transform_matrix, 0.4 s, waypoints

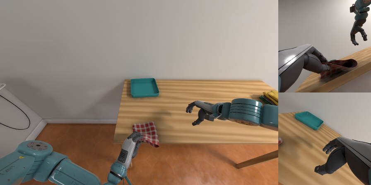R 459 -269 93, 0 21 -98, 100 -1 0, 59, tips 15 10 125, 21 84 125, 4 84 125. L 370 -6 47, 68 -51 -53, -61 0 -79, 0, tips 14 -38 125, 20 -53 126, 5 -52 126. Base. Head 0 43. Camera 174 0 530, 73 0 -68, 0 -100 0
right matrix: 0.011 1.000 0.000 0.459 0.978 -0.011 0.207 -0.269 0.206 -0.002 -0.978 0.093; gripper: 0.059; thumb: 0.015 0.010 0.125; index: 0.021 0.084 0.125; middle: 0.004 0.084 0.125
left matrix: -0.402 -0.611 0.681 0.370 -0.862 0.003 -0.506 -0.006 0.308 -0.791 -0.528 0.047; gripper: 0.000; thumb: 0.014 -0.038 0.125; index: 0.020 -0.053 0.126; middle: 0.005 -0.052 0.126
base: 0.000 0.000 0.000
head: 0.001 0.752

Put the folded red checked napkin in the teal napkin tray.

right matrix: 0.011 1.000 0.001 0.460 0.978 -0.011 0.206 -0.269 0.206 -0.001 -0.978 0.093
left matrix: -0.377 -0.720 0.583 0.484 -0.852 0.024 -0.522 -0.008 0.362 -0.694 -0.623 0.152; thumb: 0.017 -0.060 0.117; index: 0.020 -0.040 0.120; middle: 0.005 -0.044 0.122
head: 0.002 0.752
